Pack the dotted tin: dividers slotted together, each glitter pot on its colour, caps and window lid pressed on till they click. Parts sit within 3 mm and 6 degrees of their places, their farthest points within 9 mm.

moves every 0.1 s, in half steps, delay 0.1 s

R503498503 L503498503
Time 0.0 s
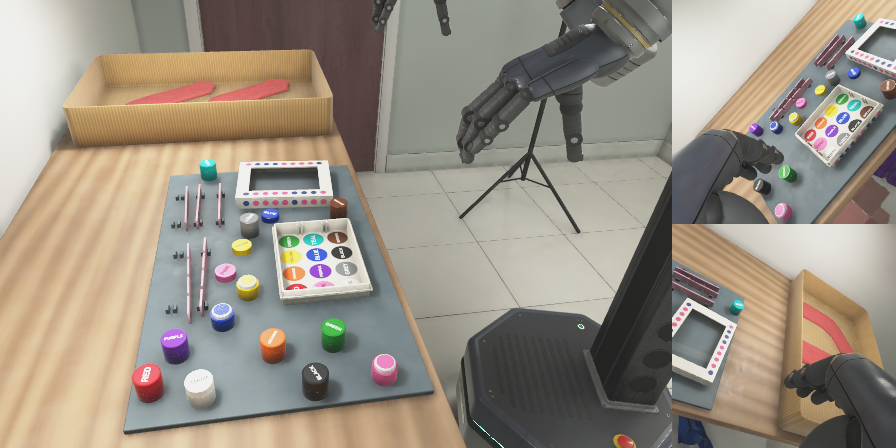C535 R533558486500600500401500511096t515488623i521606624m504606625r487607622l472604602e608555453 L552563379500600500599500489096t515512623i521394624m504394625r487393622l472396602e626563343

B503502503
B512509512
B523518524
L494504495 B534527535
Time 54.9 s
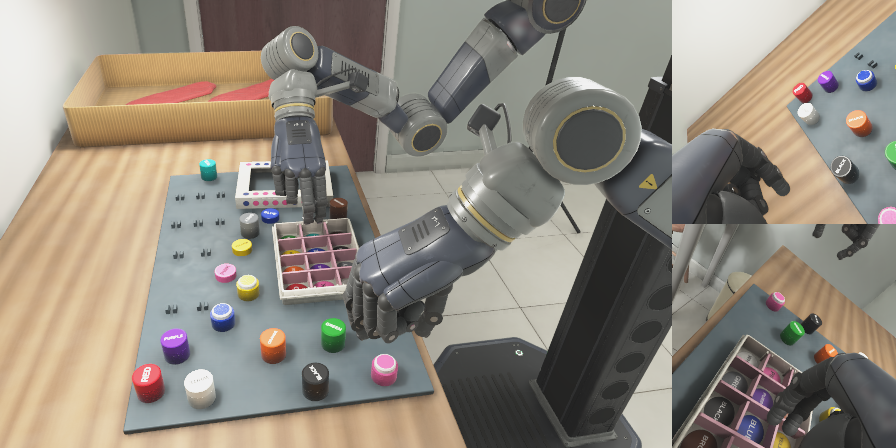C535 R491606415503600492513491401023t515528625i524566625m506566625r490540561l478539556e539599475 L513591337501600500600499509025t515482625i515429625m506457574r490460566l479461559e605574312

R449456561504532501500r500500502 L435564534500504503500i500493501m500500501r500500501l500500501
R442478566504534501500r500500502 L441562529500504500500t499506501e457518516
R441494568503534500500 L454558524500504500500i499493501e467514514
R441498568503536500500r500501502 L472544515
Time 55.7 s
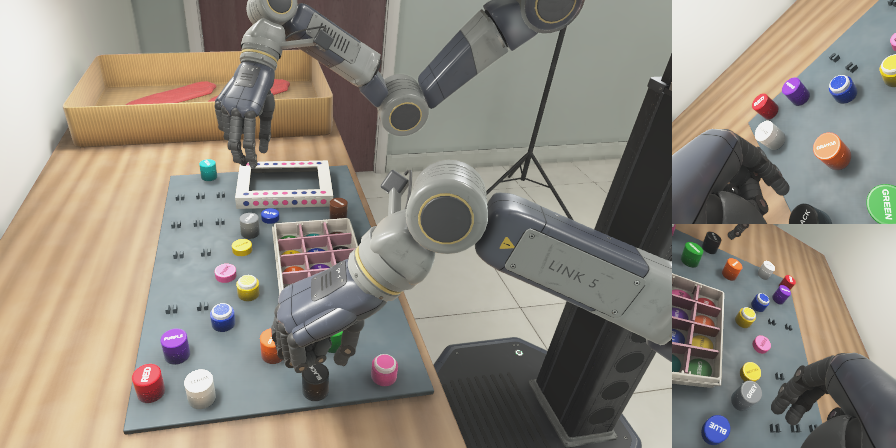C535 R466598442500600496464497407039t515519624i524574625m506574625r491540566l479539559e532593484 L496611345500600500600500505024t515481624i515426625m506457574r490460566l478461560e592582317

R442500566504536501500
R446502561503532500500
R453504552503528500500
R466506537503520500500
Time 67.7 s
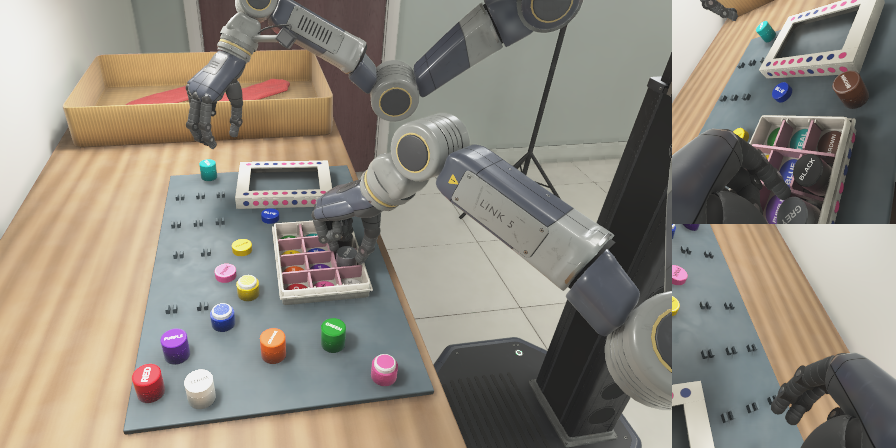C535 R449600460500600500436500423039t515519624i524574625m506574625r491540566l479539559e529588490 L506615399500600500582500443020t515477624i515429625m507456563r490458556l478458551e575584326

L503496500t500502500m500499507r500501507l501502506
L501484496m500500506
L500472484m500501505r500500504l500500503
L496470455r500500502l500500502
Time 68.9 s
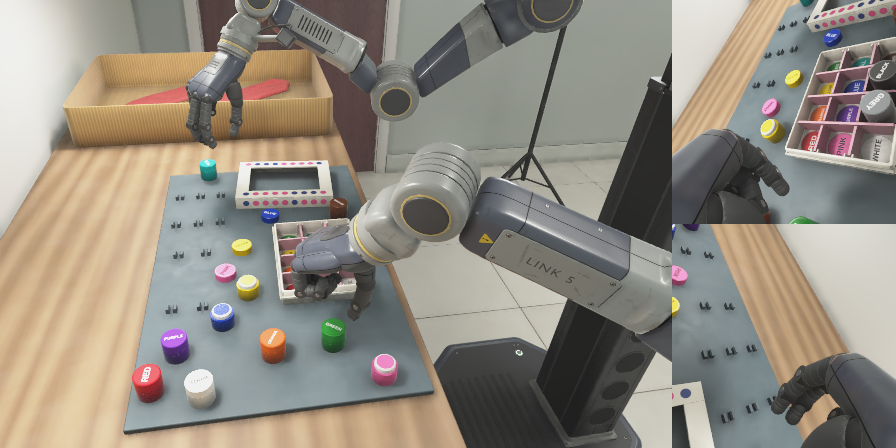C535 R449600460500600500436500423039t515519624i524574625m506574625r491540566l479539559e529588490 L501610365500600500582500443024t515480624i515426625m507457574r490460566l479461559e589580317

hold
hold
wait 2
L502500504
hold
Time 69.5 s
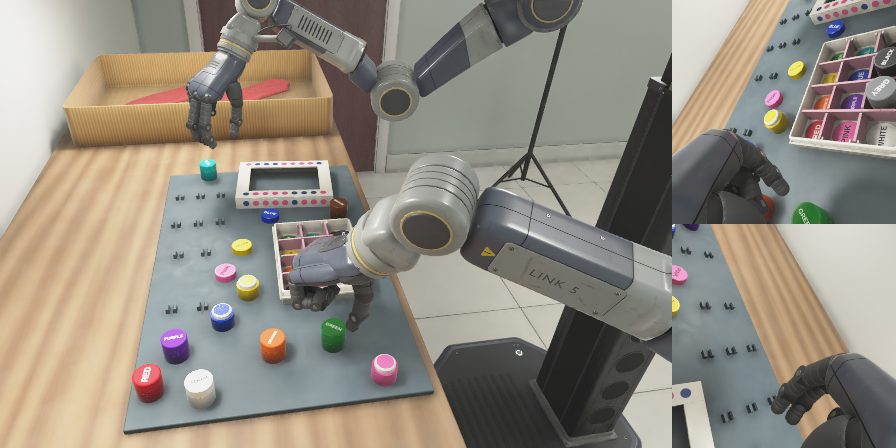C535 R449600460500600500436500423039t515519624i524574625m506574625r491540566l479539559e529588490 L501611362500600500582500443024t515480624i515426625m507457574r490460566l479461559e590580317

hold
L502498501
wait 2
L502510501
L503520500
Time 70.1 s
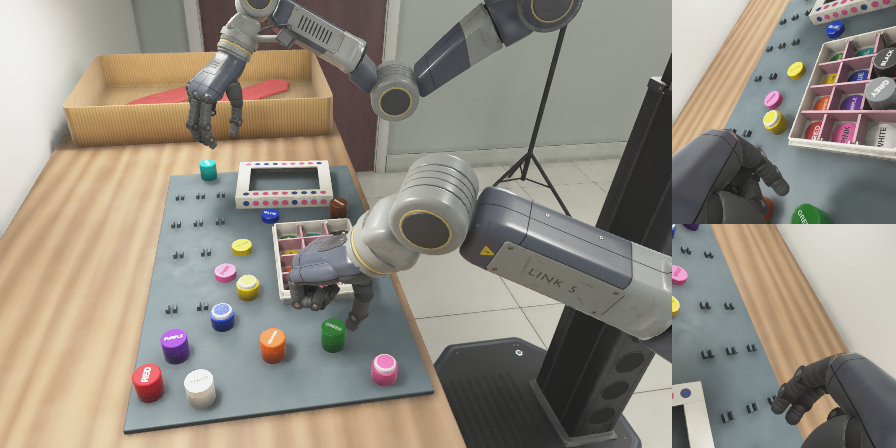C535 R449600460500600500436500423039t515519624i524574625m506574625r491540566l479539559e529588490 L501611363500600500582500443024t515480624i515426625m507457574r490460566l479461559e590580317

L503524500
L503522500t500496500i500504500
L503514503i500505500
L502504501t500496500i500505500
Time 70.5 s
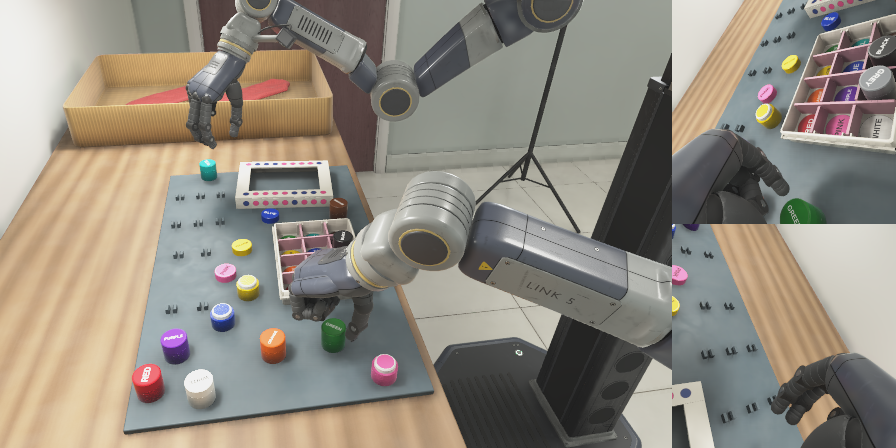C535 R449600460500600500436500423039t515519624i524574625m506574625r491540566l479539559e529588490 L501616363500600500582500443023t515480624i515427625m507457574r490460566l479461559e591582318

L502500501t500496500i500505500
Li500505500
Lt500497500i500505500
Li500504499
L502496501t500494499i501507498m500500498r500500498l500500499
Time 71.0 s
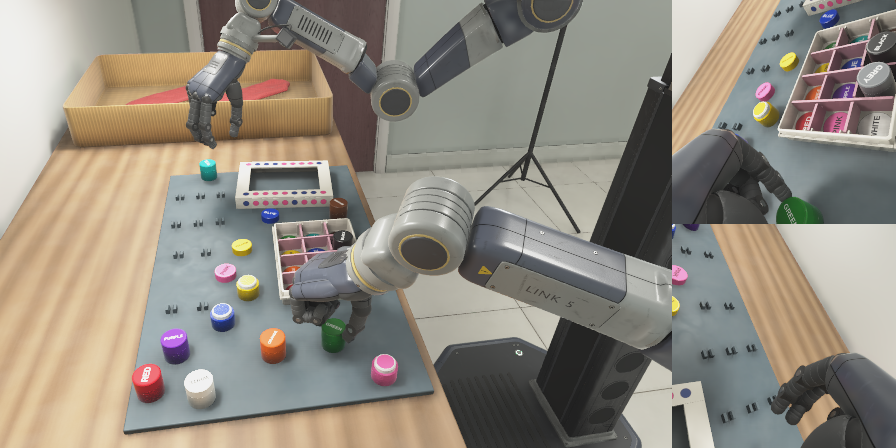C535 R449600460500600500436500423039t515519624i524574625m506574625r491540566l479539559e529588490 L501617363500600500582500443016t515475624i515433626m507457574r490460566l479461559e591583319

L500484503t501489497i502511496m500500497r500500497l501500497
L498468509i502510497m500500497
L491452529t501487497i502511497m500500497r500500497e468474491
L483446554m500500497r500500497l501500498e446466496
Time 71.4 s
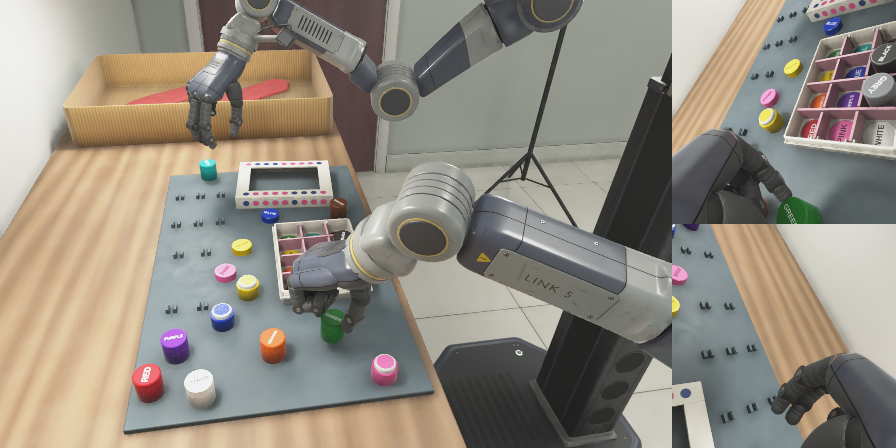C535 R449600460500600500436500423039t515519624i524574625m506574625r491540566l479539559e529588490 L501612364500600500582500443014t515475624i515434625m507457571r490460563l479461557e590581318

L476458579m500500497l500500498e431472507
L468478594m500500497r500500497l500500498e424482522
L466492602m500500497l500500498e419486534
L465498604m500500497r500500497l500499498e421488541
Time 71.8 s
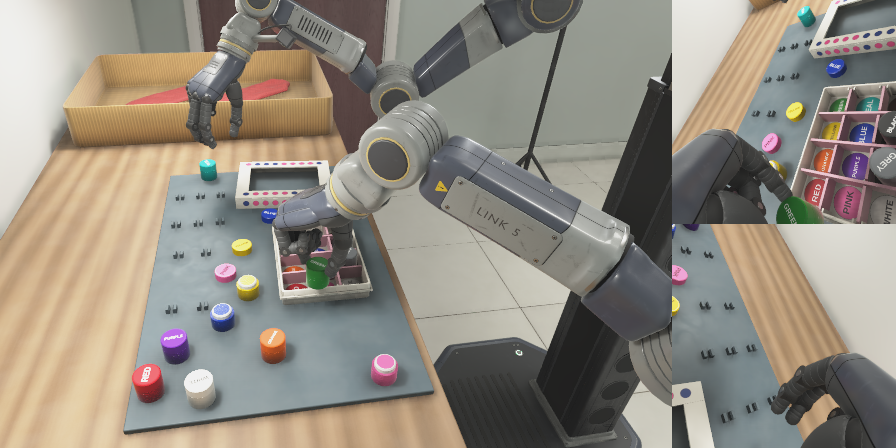C535 R449600460500600500436500423039t515519624i524574625m506574625r491540566l479539559e529589490 L494605382500600500582500443014t515474624i516434625m507457568r490460560l479461554e576576320

L466500602e422488547
L466498599m500500497r500499498l500499498
L468500594
L472504583
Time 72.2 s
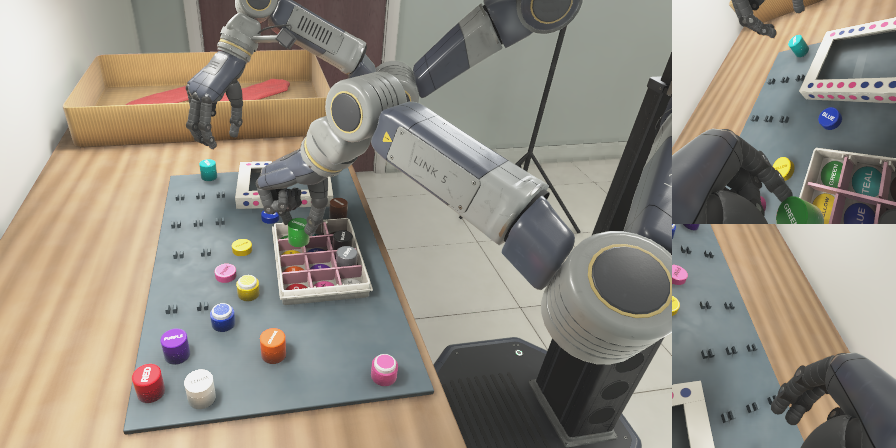C535 R449600460500600500436500423039t515519624i524574625m506574625r491540566l479539559e529589490 L487605404501600500582499443014t515474624i516434625m507457564r491459558l479459552e559573330

L481508560m500499499r499499499l500499499
L490508536
L498504514
Lm500499500r500499499
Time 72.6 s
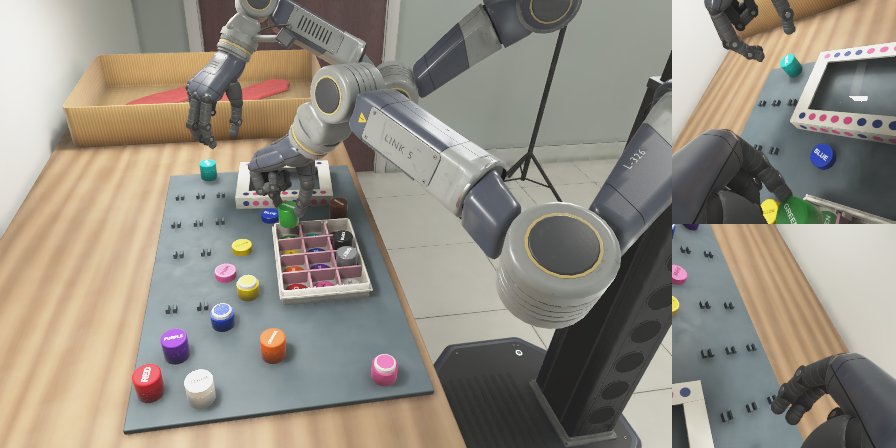C535 R449600461500600500436500423039t515519624i524574625m506574625r491540566l479539559e529589490 L483607416501600500582499443015t515474624i516434625m507456563r490458557l478458551e551572339

L501500498
hold
L503500500
L503512500e501500498
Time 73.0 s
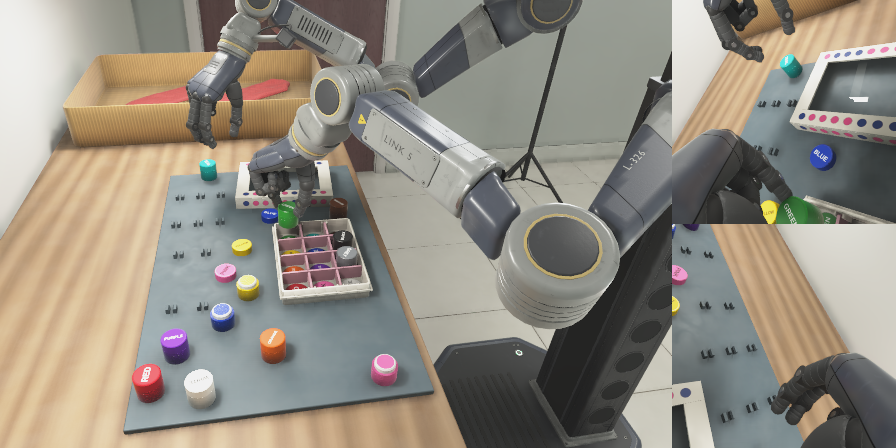C535 R449600461500600500436500423039t515519624i524574625m506574625r491540566l479539559e529589490 L483607415500600500582500443015t515474624i516434625m507455563r490458556l478458551e551572340

L501524498
L500532497
L501532498t501491498i500508498
L503522500t500497500i500503500
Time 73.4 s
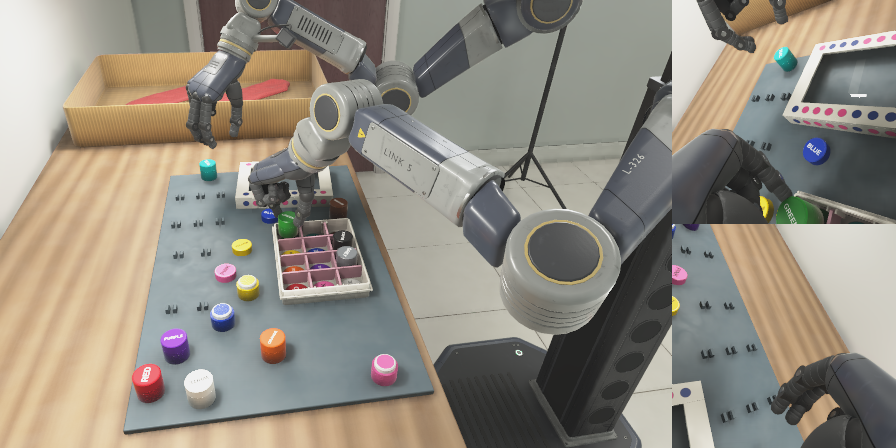C535 R449600461500600500436500423039t515519624i524574625m506574625r491540566l479539559e529589490 L482613415500600500582500443015t515474624i516434625m507455563r490458556l478458551e551574339

L503512500t500501500i500499500
Lt500502500i501498500
Lt500503500i501497500
Lt500504500i500496500
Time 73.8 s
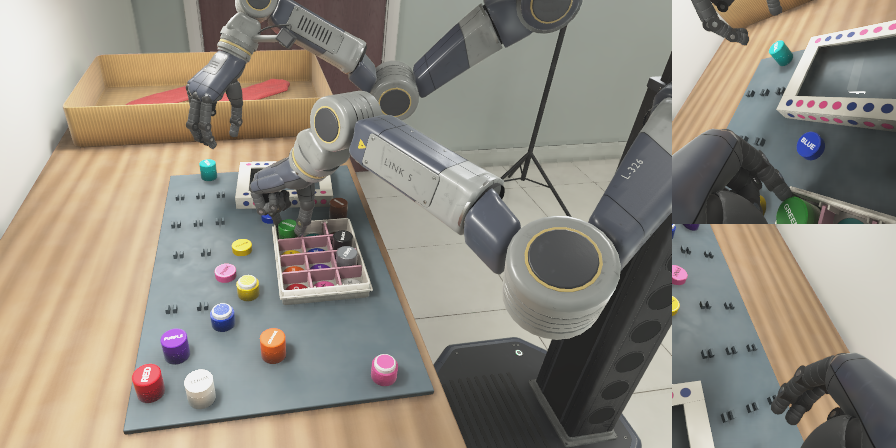C535 R449600461500600500436500423039t515519624i524574625m506574625r491540566l479539559e529589490 L483615415500600500582500443018t515476624i516431625m507455563r490458556l478458551e552576340

Lm500500501r500500501l500500501
Li499497500m500501505r500500503l500501504
Lm500500506r500501504l500501503
Lt500501500m499500506r500502507l501502505
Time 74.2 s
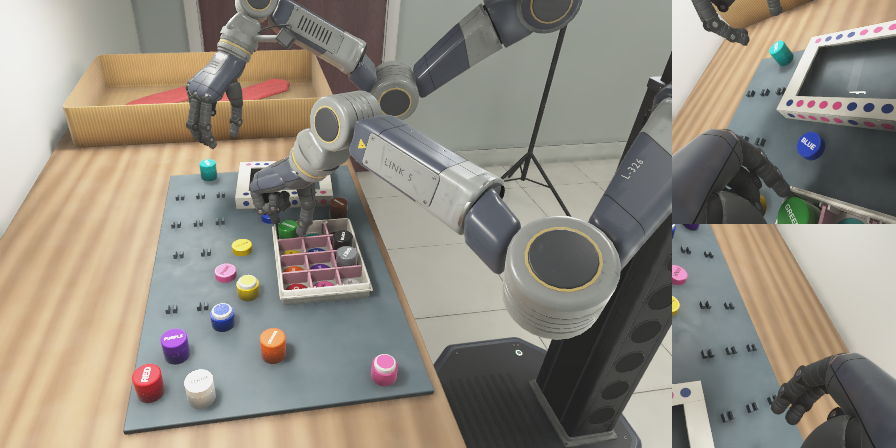C535 R449600461500600500436500423039t515519624i524574625m506574625r491540566l479539559e529589490 L483615415500600500582500443023t515480624i515428625m507456566r490458558l478459553e552576340

Li500499500m499500506r500500504l500501503
Lr500500504l500500503
Lm500500502r500500502l500500502
Lm500500502r500500502
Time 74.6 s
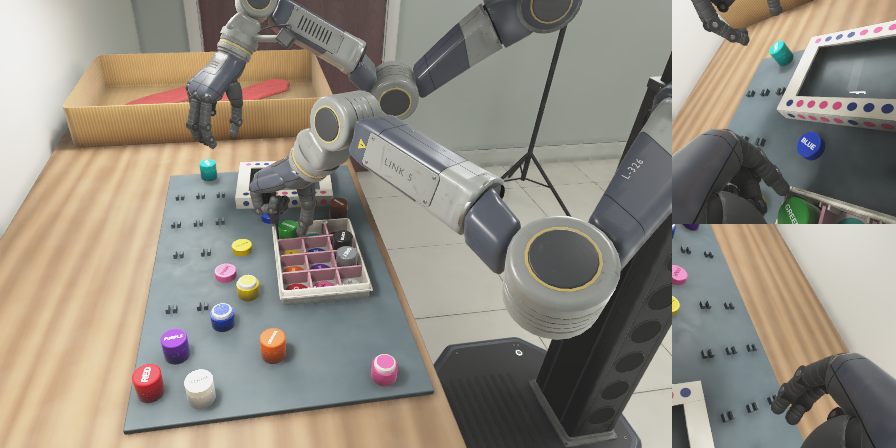C535 R449600461500600500436500423039t515519624i524574625m506574625r491540566l479539559e529589490 L483615415500600500582500443024t515480624i515426625m506456572r490459564l478460557e552576340

Lr500500502l501500501
L503492497r500501501l501500501
L502478491r500501501
L502470473m500500501
L502470444l500501501e520486467
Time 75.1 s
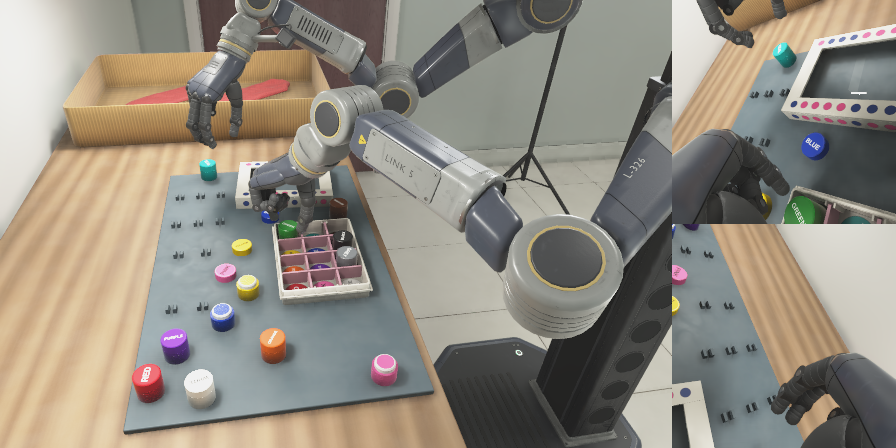C535 R449600461500600500436500423039t515519624i524574625m506574625r491540566l479539559e529589490 L483612414500600500582500443024t515480624i515426625m506456574r490460566l479460559e552575339

L503478416500502500500e534490456
L503490400e544500454
L502498395500500500500e549504457
L502500395e546504463
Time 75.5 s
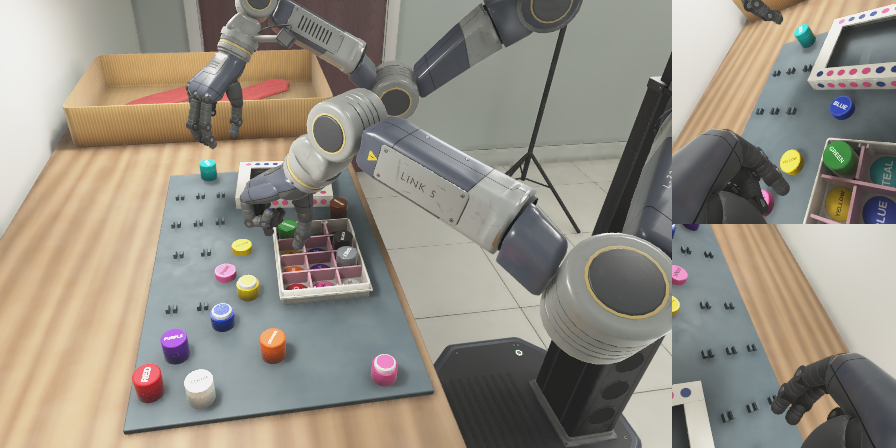C535 R449600460500600500436500423039t515519624i524574625m506574625r491540566l479539559e529589490 L483609395500600500582500442024t515480624i515426625m506456574r490460566l479461560e559574330

L502498395e544504469
L502498395e540500471
L501500399e535498477
L502502408e527498483
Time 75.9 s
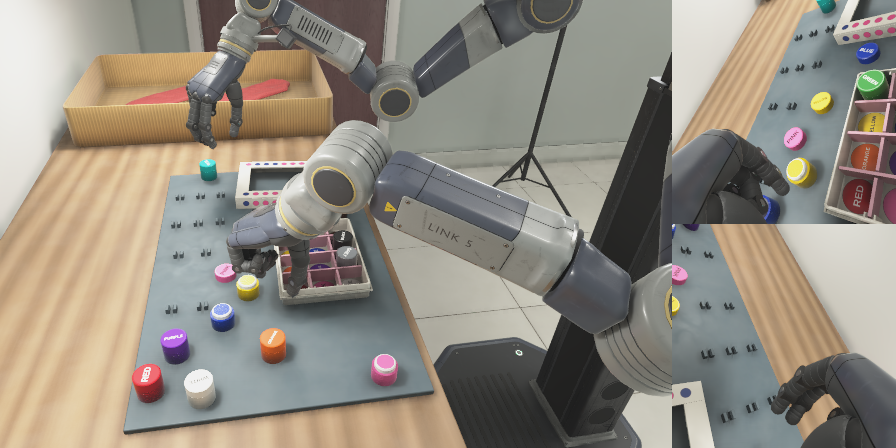C535 R449600460500600500436500423039t515519624i524574625m506574625r491540566l479539559e529589490 L482609372500600500582500442024t515480624i515426625m506456574r490460566l479461560e570574323

L502506426e520500488
L501508452
L502508476
L502504491
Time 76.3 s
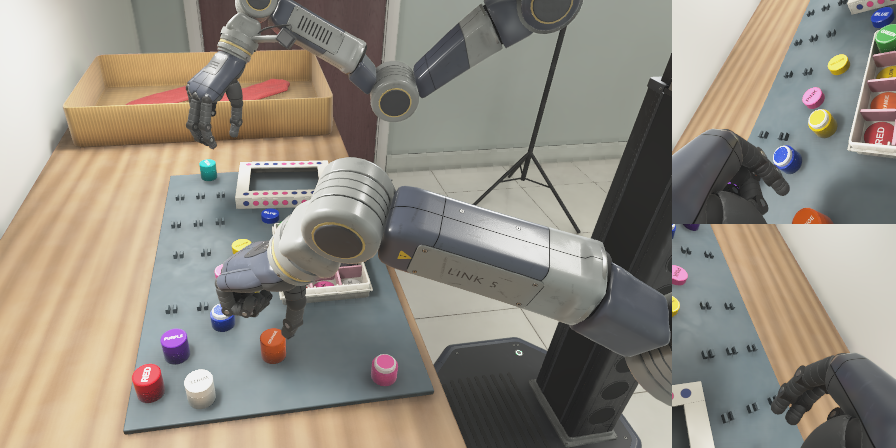C535 R449600460500600500436500423039t515519624i524574625m506574625r491540566l479539559e529589490 L482610358500600500582500442024t515480624i515426625m506456574r490460566l479461560e575575320

hold
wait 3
L500498503
hold
hold
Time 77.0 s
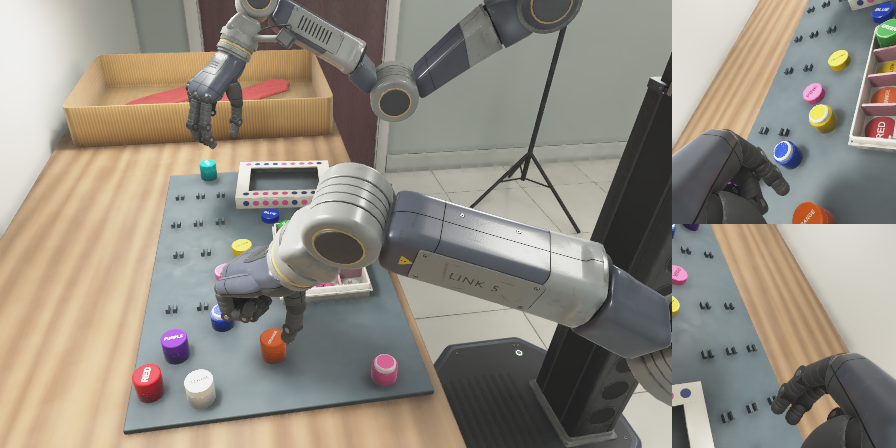C535 R449600460500600500436500423039t515519624i524574625m506574625r491540566l479539559e529589490 L482611357500600500582500442024t515480624i515426625m506456574r490460566l479461560e575575320

hold
L506510502
L507520504
L506524502
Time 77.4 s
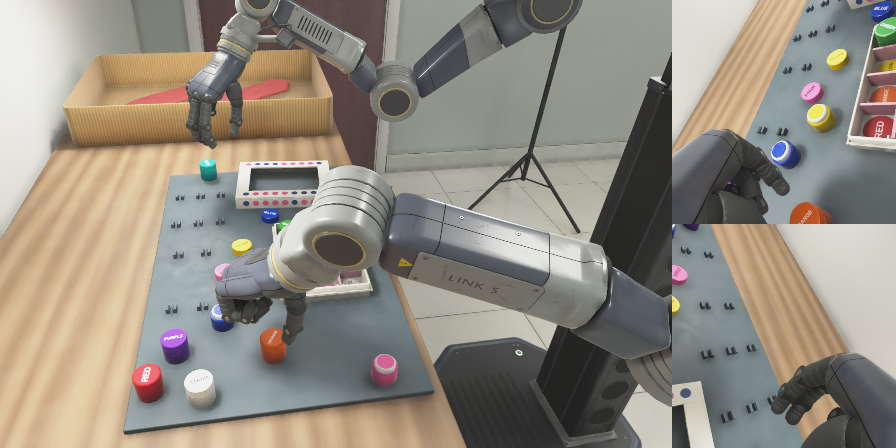C535 R449600460500600500436500423039t515519624i524574625m506574625r491540566l479539559e529589490 L483612358500600500582500442024t515480624i515426625m506456574r490460566l479461560e575575320

L503522503t500496500i500504500
L502514501t500495500i500505500
L502506501i500505500
Lt500496500i500505500
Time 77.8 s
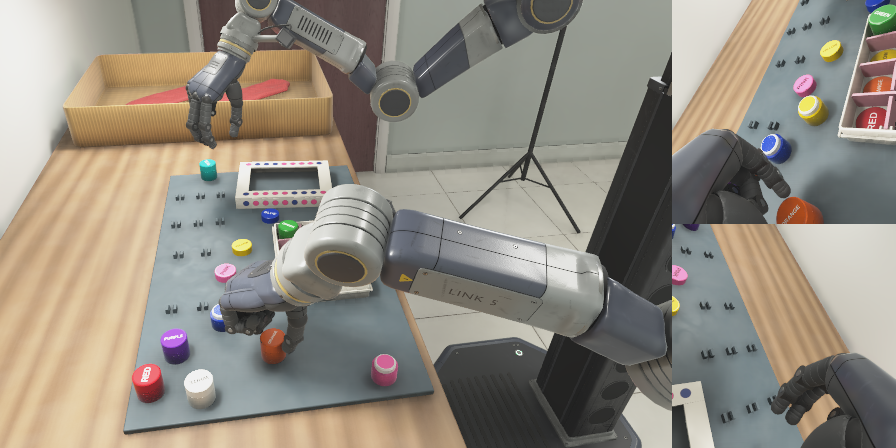C535 R449600460500600500436500423039t515519624i524574625m506574625r491540566l479539559e529589490 L483616358500600500582500442019t515477624i515429625m506456574r490460566l479461560e576578321

Lt500496500i500505500
Lt500496500i500505500
Lt500497499i500504499m500500499
L502496501t501493498i501508498m500500497r500500498l500499498
L502486501t501489497i501511496r500500497l501500497
L502472507m500500497l501499497
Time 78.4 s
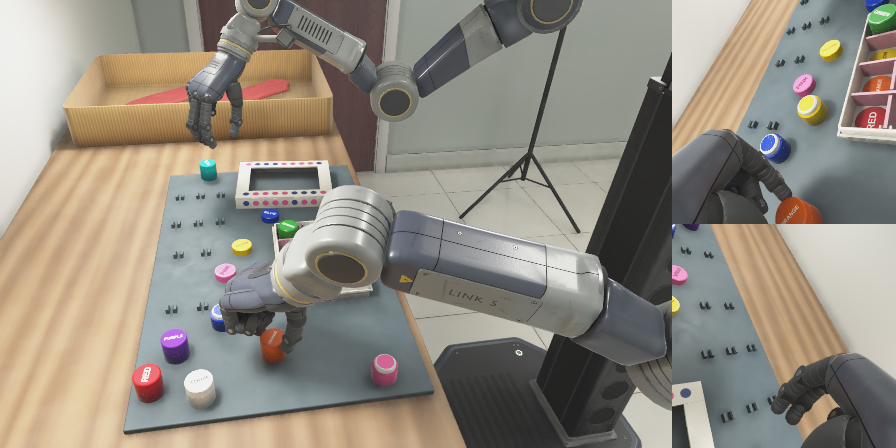C535 R449600460500600500436500423039t515519624i524574625m506574625r491540566l479539559e529589490 L483616358500600500582500442016t515475624i515433626m506456573r490460566l479461559e576578321

L503456524t501488497i501511497m500500497r500500497l501499497
L507448545m500500497r500500497e483474496
L507456569m500500497l500500498e477478502
L509472589m500500497r500500497l500500498e470488511
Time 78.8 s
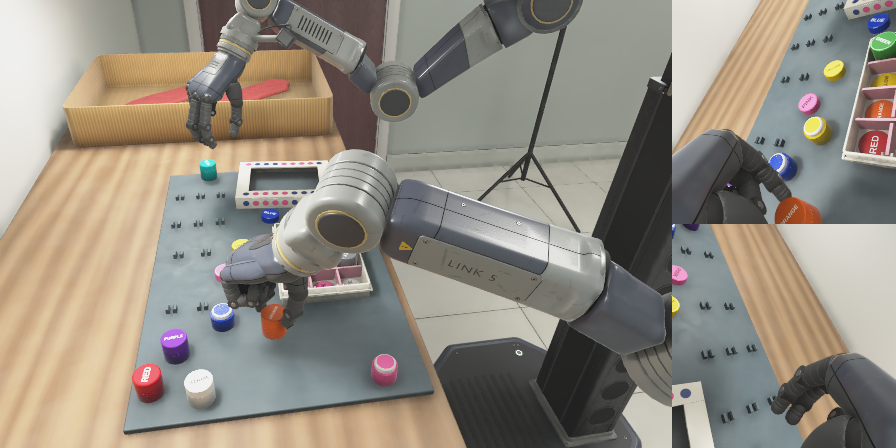C535 R449600460500600500436500423039t515519624i524574625m506574625r491540566l479539559e529589490 L483608363500600500582500442015t515474624i515433625m506456569r490460562l479460555e574574320

L510488597500500500500e466496519
L510496597m500500497r500499497l500499498e462498523
L508502590e464500524
L508504577t500489498m500500497l500499498
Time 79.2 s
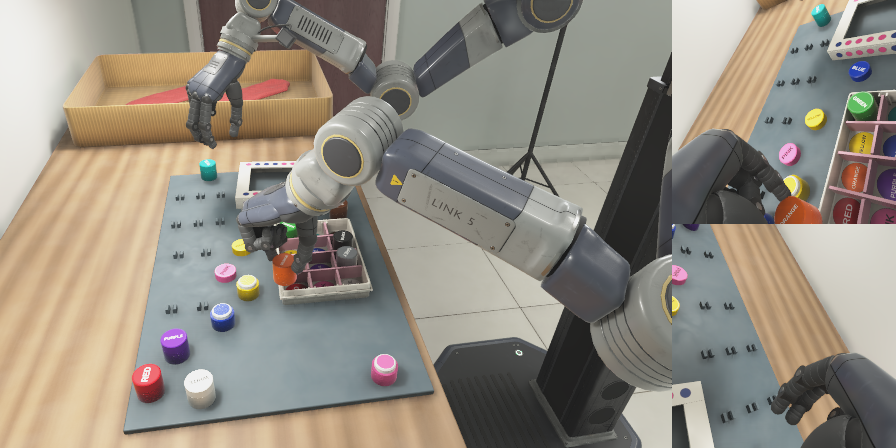C535 R449600460500600500436500423039t515519624i524574625m506574625r491540566l479539559e529588490 L485605383500600500582500442014t515474624i515433625m506456566r490460559l479460553e567573323

L507506553m500499498r499499498
L506508534
L503506515
Lm500500499r500498499
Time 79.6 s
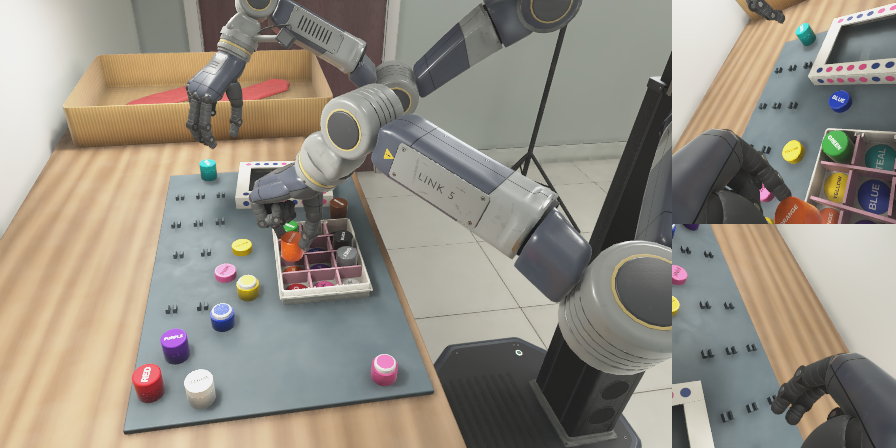C535 R449600461500600500436500423039t515519624i524574625m506574625r491540566l479539559e529589490 L486606395500600500582500442015t515474624i515433625m506455563r490459556l478459551e562573327

hold
hold
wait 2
L503500497
hold
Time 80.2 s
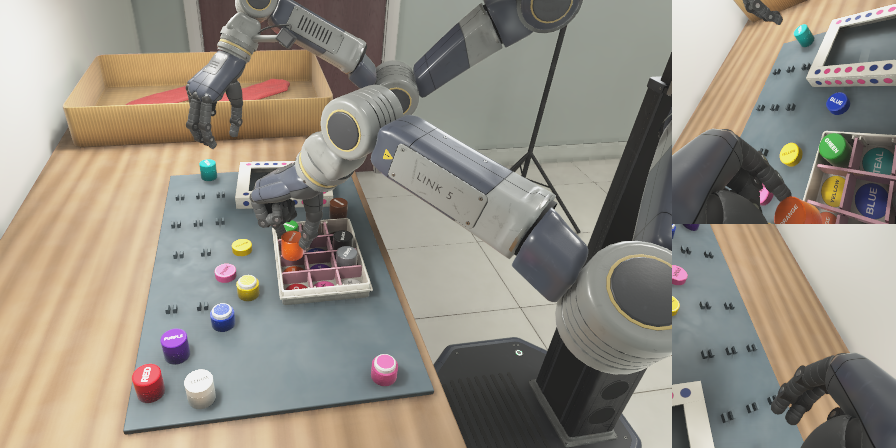C535 R449600460500600500436500423039t515519624i524574625m506574625r491540566l479539559e529589490 L486607396500600500582500442015t515474624i515433625m506455562r490457556l478459551e562574328

hold
hold
L503512503
L505524504
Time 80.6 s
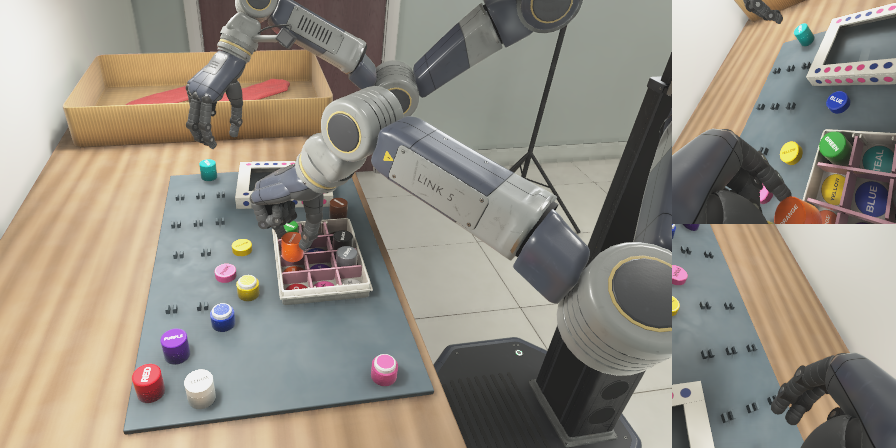C535 R449600460500600500436500423039t515519624i524574625m506574625r491540566l479539559e529589490 L486607395500600500582500442015t515474624i515433625m506455562r490457556l478459551e562574328

L503530503
L500530500t500491498i501509498
L501522498t500497499i500503499
L503512500t500501500i500499500
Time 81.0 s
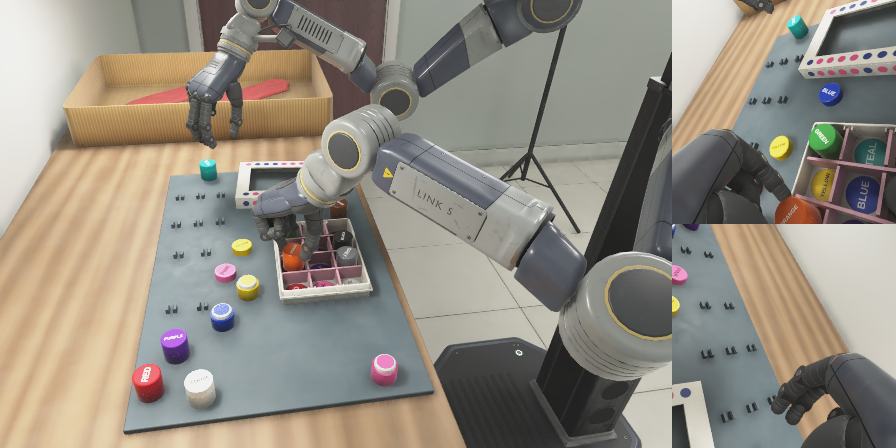C535 R449600460500600500436500423039t515519624i524574625m506574625r491540566l479539559e529589490 L486613396500600500582500443015t515474624i515433625m506455562r490457556l478459551e564577329

Lt500502500i500498500
Lt500503500i500497500
Lt500504500i500496500
Lt500505500i500496500m500501505r500502504l500500503
